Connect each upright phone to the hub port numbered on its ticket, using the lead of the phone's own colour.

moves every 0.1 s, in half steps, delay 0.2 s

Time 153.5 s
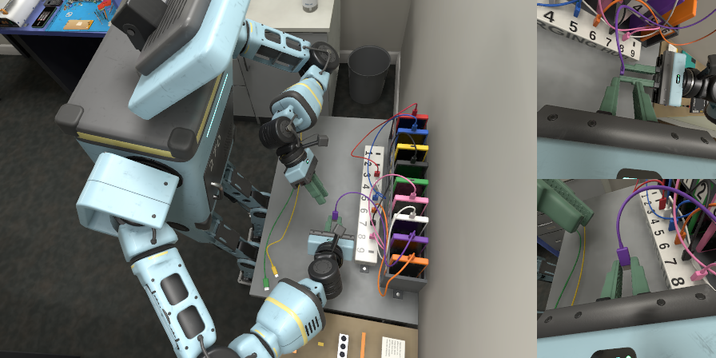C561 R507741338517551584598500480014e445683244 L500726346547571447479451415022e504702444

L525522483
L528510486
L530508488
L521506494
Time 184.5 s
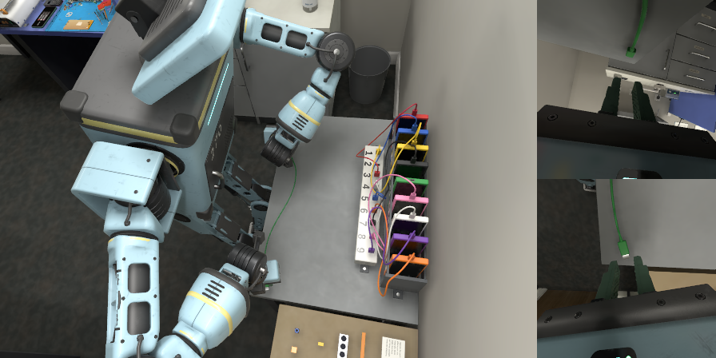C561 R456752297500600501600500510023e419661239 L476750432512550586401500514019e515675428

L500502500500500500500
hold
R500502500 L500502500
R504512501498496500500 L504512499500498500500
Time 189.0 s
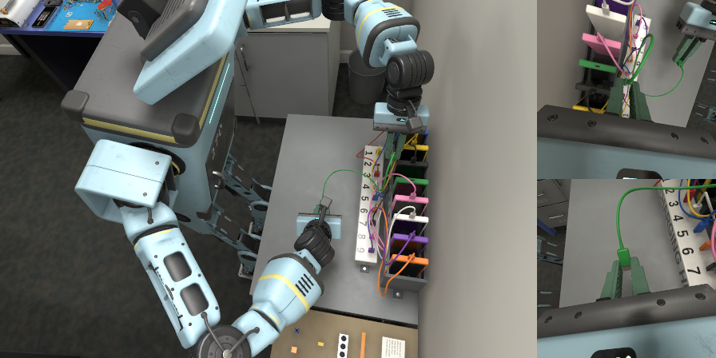C561 R501740347513565575599498485014e450672250 L546699359491592461402499520011e520651451

R546500544522506500500 L527560480
R528500527514504499500 L509558484
L504546491500500500500
L501532496
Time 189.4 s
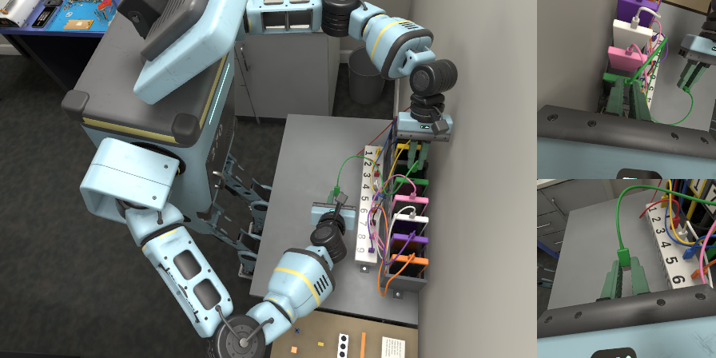C561 R511741357517552584598500480014e454683257 L557708354490587451402500520011e520660446

L498522500
L498516500
L500514500
L500510502
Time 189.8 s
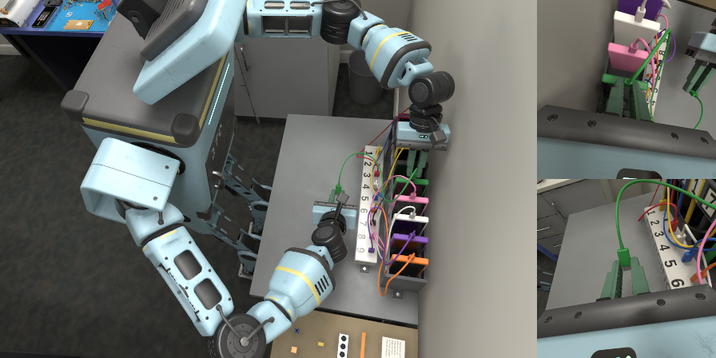C561 R511741357517551584598500480014e454685258 L557715353490587451402500520011e520664444

hold
L500506502
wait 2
L500510502
L500516502
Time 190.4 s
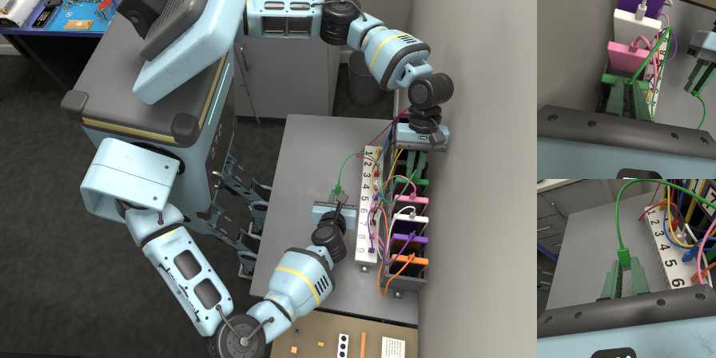C561 R511741357517551584598500480014e454685258 L557715353490586451402500520011e520665444

L500522502
L498520502
L498520502
hold
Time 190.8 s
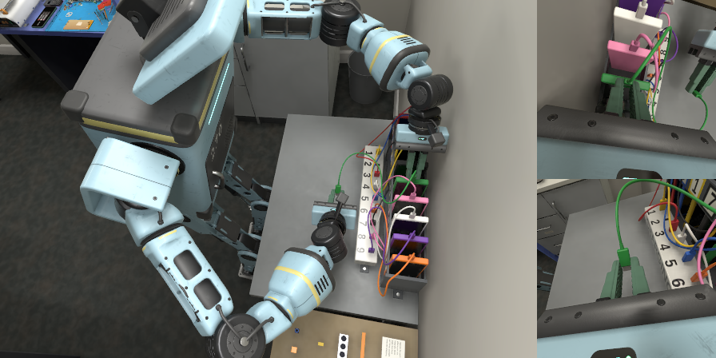C561 R511741357517551584598500480014e454685258 L557716353490586450402500520011e519666444

hold
hold
L500512502e502494498
L500504502504500501511e502490498
L500502502
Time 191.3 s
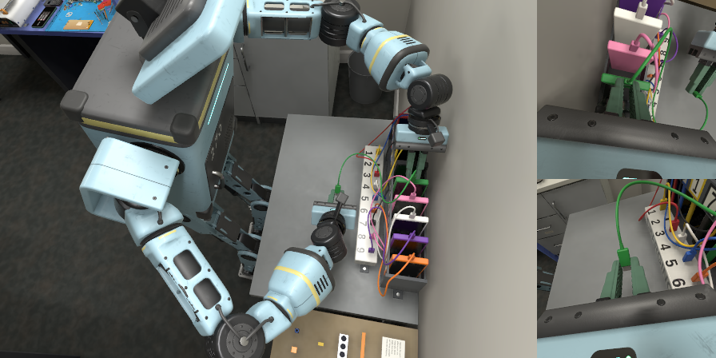C561 R511741357517551584598500480014e454685258 L557716353490586450402501520011e519666445

L500500500
hold
L498492500
L502464508
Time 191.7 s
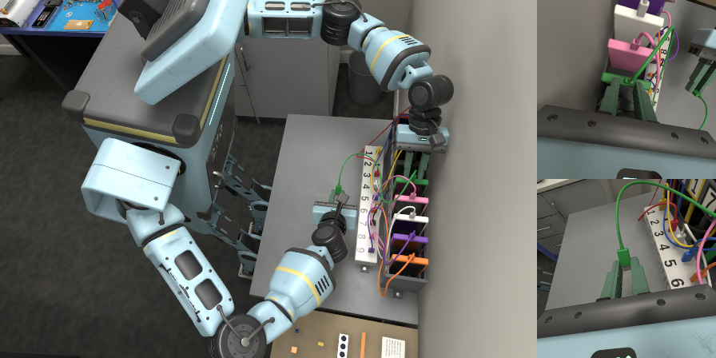C561 R511741357517551584598500480014e454685257 L557717354490587451402500520022e520665444

L503434516498500498500
L502418520
L494422522496496501500
L467444519495484505500e498472551
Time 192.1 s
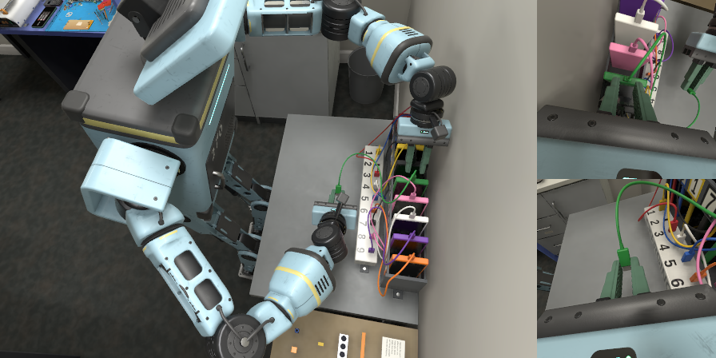C561 R511741357517551584598500480014e454684257 L558709355490586450402501520022e520661447

L440474518493474507500e492484571
L424494517492468510500e489496576
L422502516490466512500e487500568
L425508513490466512500
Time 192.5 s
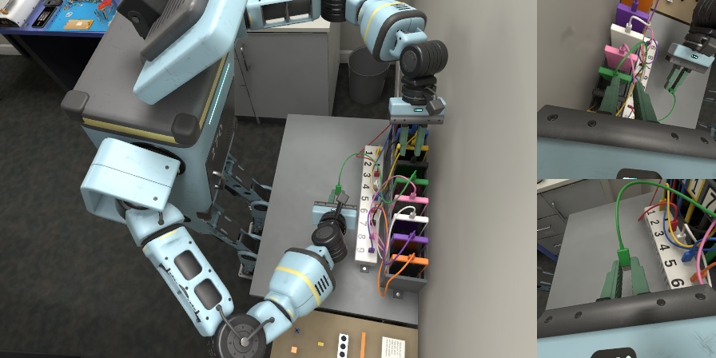C561 R511741357517551584598500480014e454684258 L549697360495584446400498506022e519655462

L433508510490466510500
L442518508490466512500
L453522508492464512500
L460524506492464512500
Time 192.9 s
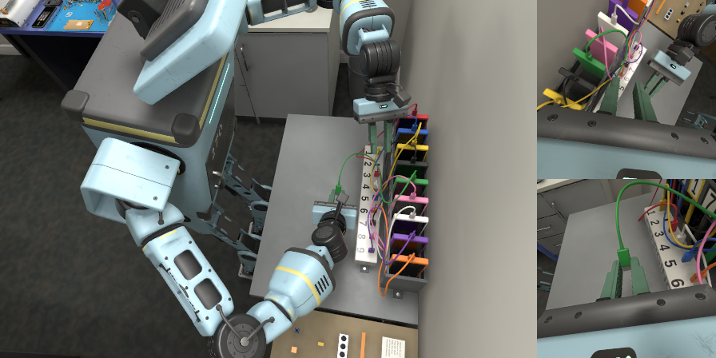C561 R511741357517551584598500480014e454684258 L535698362503580440402491484022e517656471

L468526502490466510500
L470528502490466510500
L470528504492464510500
L470528504492464512500
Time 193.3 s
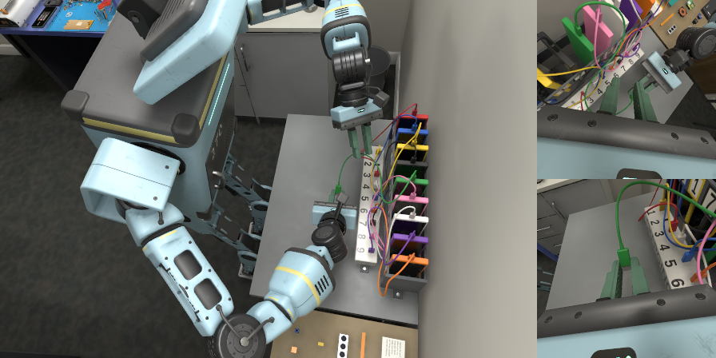C561 R511741357517551584598500480014e454685258 L526703364512576437410481460022e515659475

L470528504490464512500
L470526504490466510500
L470528504490466510500
L470528504492464510500
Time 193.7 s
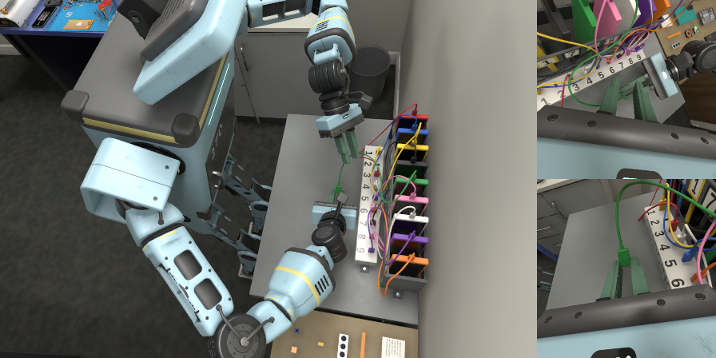C561 R511741357517551584598500480014e454685258 L519709365523574436426471440022e513667476

L470528504492464510500e491546484
L470528504492464510500e490548482
L469530506490466510500e486552480
L469532506490466510500
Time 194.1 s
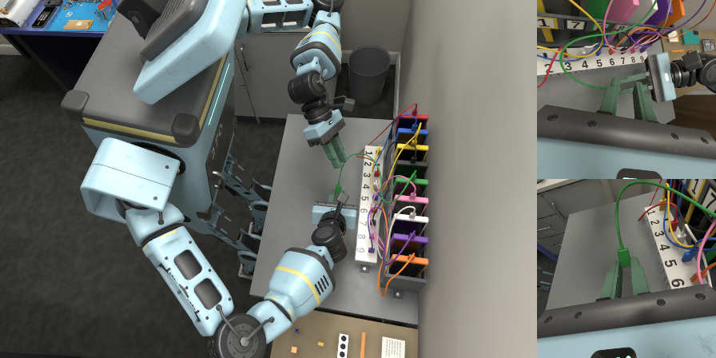C561 R511741357517551584598500480014e454684258 L513714366534572439446462425022e511678474

L470530504492466510500
L475538497494468509500
L482550489493474507500
L498556480497484505500e481540475
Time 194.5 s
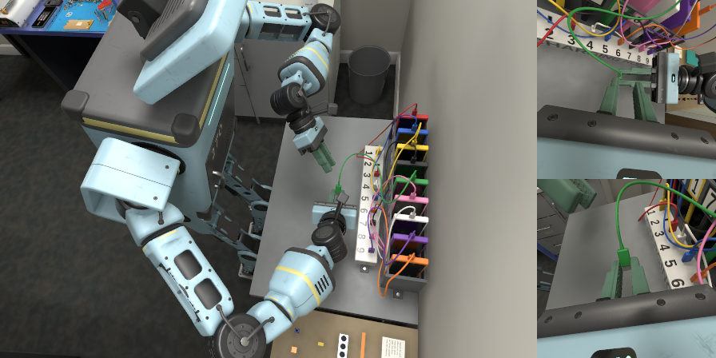C561 R511741357517551584598500480014e454684258 L506721367544571444470453417022e508690469

L511554473e490522480
L522538477500500500500e498508488
L525522485e501502496
L530510488e504496497
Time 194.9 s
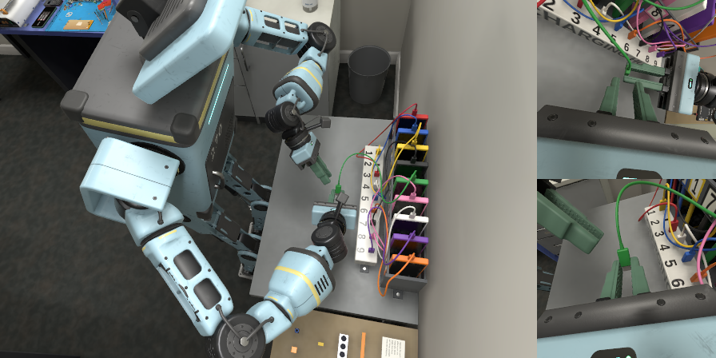C561 R511740357517551584598499480014e454684258 L505732363548571449483450415022e504699463

L528506488e505494497
L517506494e504496499
hold
hold
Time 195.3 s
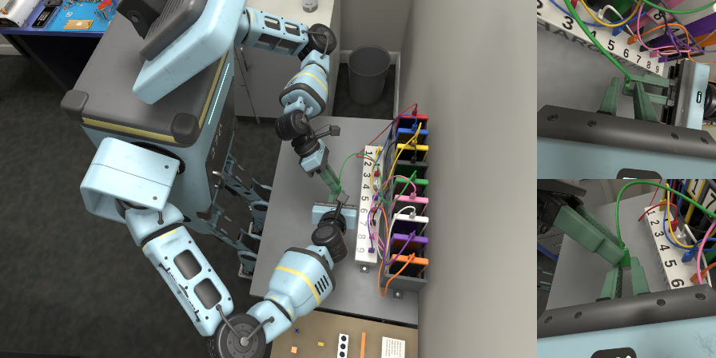C561 R511741357517551584598500480014e454684258 L511735360548571448483450415022e504699462

L500498500500500500478
L500500500
hold
hold
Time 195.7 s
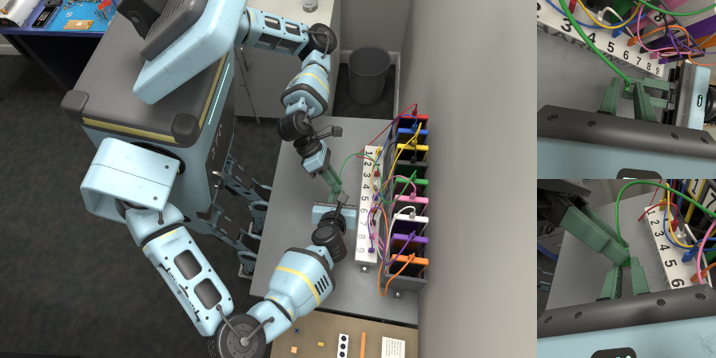C561 R511741357517551584598500480014e454684258 L511736359548571448483450415021e505699462

hold
hold
R500500500500500500512
hold
hold
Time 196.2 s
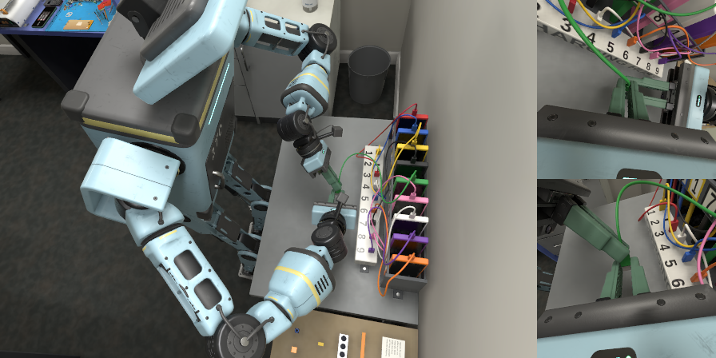C561 R511741357518551584598500480017e454685258 L511736359548571448483450415006e505699462

hold
R496490478
R486470442496500501500e464468464
R477468415488500502500e454448452 L505500515508500498500
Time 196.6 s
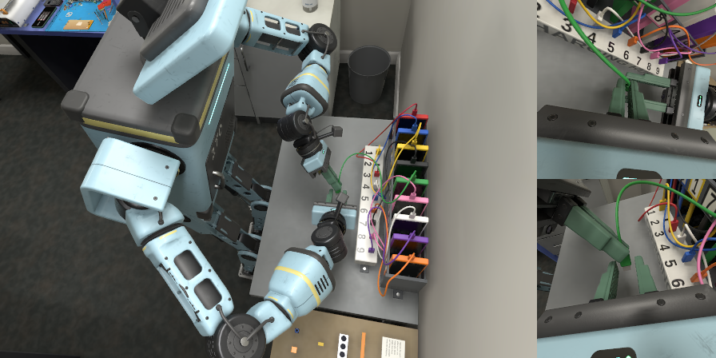C561 R511741357518551584598499480026e454685258 L511736359548571448483450415006e505699462

R469484406478500504500e454440456 L515504546524500495500
R461504410471500506500e458442464 L526508566533500493500
R462510414465500507500 L529508574535500493500
R462514414463500509500 L527508574538500494500
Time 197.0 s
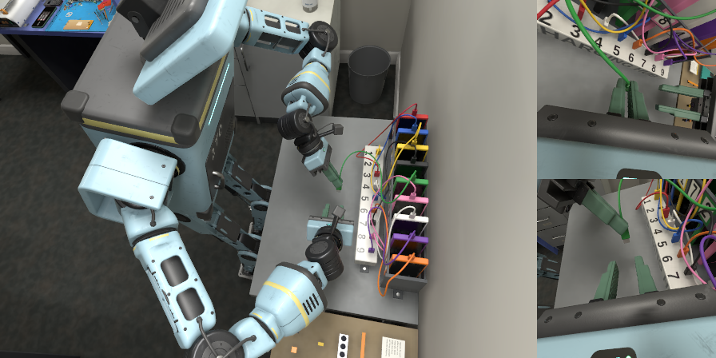C561 R506736341517558579598500480026e445675249 L513736364549574454482457412006e506697464

R464514413465500509500 L527506574537500492500e513468516
R462514412465500507500 L532510569535500493500e511468514
R462514412463500508500 L540518557532500496500e506478511
R464510411463500508500 L546524538522498498500e503488505
